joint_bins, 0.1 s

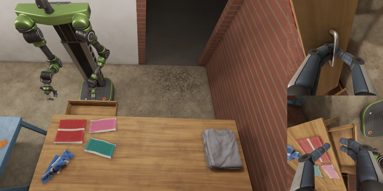R joints -15 -6 134 -20 -80 -157, 478 -159 974, 21 0 -98, -96 21 -21, 24, tips 0 -21 145, 12 20 146, -12 20 147. L joints -29 -27 93 -14 -46 34, 389 136 682, 89 -4 -45, -45 3 -89, 0, tips 0 3 143, 12 0 145, -12 0 145. Torso joints 629. Base. Camera 1156 685 2293, -46 2 -89, 3 100 0

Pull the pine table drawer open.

128 128 128 128 128 128 49 128 128 128 128 128 128 128 128 128 128 128 128 128 128 128 0 128 128 128 128 128 128 128 128 128 128 128 128 128
